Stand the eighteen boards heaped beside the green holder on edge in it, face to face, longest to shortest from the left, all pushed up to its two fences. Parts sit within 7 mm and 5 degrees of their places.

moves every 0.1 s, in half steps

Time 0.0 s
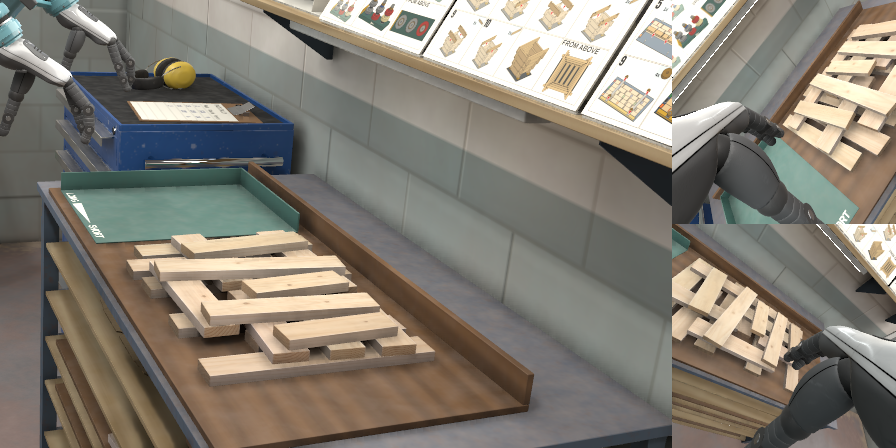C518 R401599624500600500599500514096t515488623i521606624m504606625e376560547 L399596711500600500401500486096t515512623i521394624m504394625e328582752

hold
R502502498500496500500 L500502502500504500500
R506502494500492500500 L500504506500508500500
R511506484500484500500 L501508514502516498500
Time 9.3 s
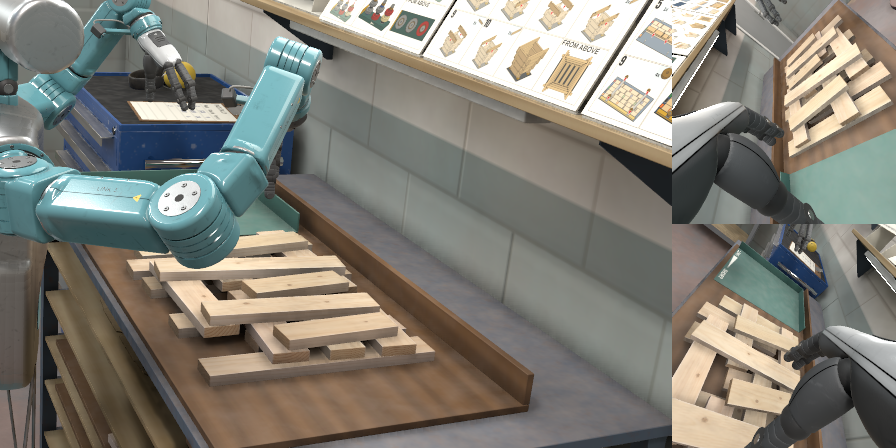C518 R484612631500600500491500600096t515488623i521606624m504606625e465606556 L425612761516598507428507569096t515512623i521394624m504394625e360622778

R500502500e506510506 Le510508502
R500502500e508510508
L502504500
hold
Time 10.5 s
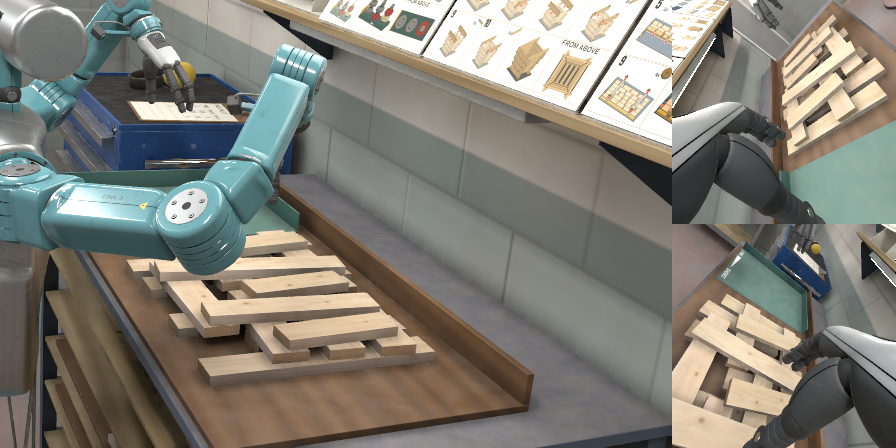C518 R485616634500600500487500599091t515493624i521599626m504600625e467609558 L425613764518598508431506572091t515507624i521401626m504400625e360623779

R522566545500480500500t500512500i500488500m500488500 L501522578510522494500t500488500i500512500m500512500e472488503
R526578555500476500500t500503500i500499500m500499500 L503526594512526490500t500489500i500511500m500512500e488492502
R528584557500474500500t500516501i500490501m500494500 L498530596512528490500t500488500i500511500m500512500e492490502
R530586559500474500500t500504500i500496500 L477534581514528493500t500486500i500512500m500512500e476496501
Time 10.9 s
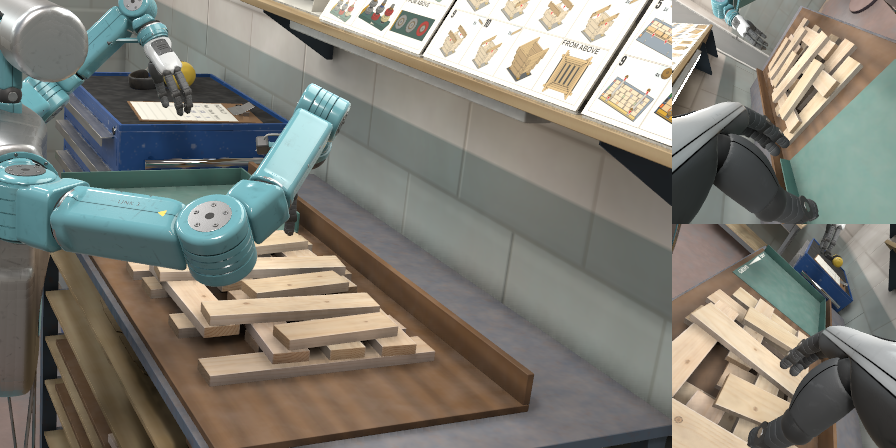C518 R491632645499600500469500595069t515507625i521589626m504592625e472615566 L425619784526596512446504584062t515492624i521415626m504415625e356621779

R530584557500474498500i500498500m500495500 L456534558514526493500t500488500i500511500m500512500e460504501
R526580555500474498500t500500499i500502500 L451530532510518494500t500497500i500502500m500501500e452506500
R524574551500476498500t501516499i500491500m500494500 L460522513506512496500t501486498i500509499m500505499
R519558539500484498500t500499500i500500499m500499500 L478512501t500498500i500504500m500503500
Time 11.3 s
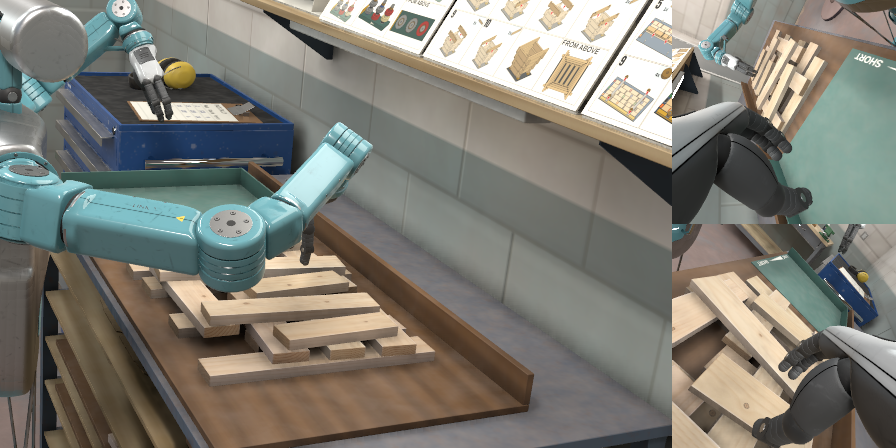C518 R497649657500600500453500588056t516514624i521585626m504586625e476622579 L416625790531594514457500591041t516479624i521425625m504422625e347622779

R511536522500490500500i500501499 Lt500501500i500501500m500502500
R506516510 Lt500489498i500509498m500505499
Lt500501500i500499500m500501500
Li500499500
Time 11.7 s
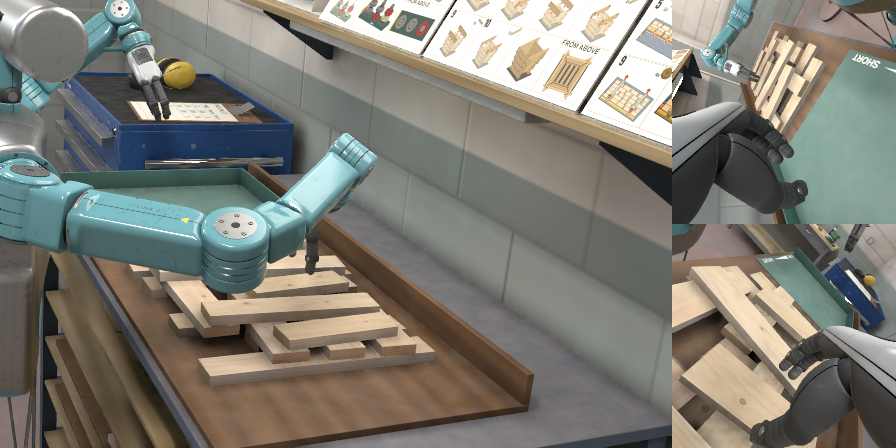C518 R498652659500600500450500587067t515506624i521588625m504588625e476624583 L415625790531594514458500591034t516476624i521429625m504426625e346622779

hold
hold
R500528500
R500556500
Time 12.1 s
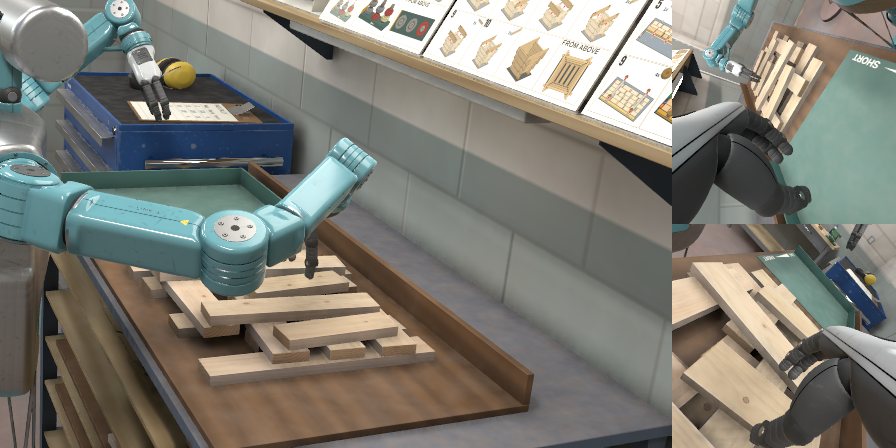C518 R498656659500600500450500587067t515506624i521588625m504588625e476625583 L415625790531594514457500591040t515481624i521426625m504425625e346622779

R500556500
R500538500
R500518500
hold
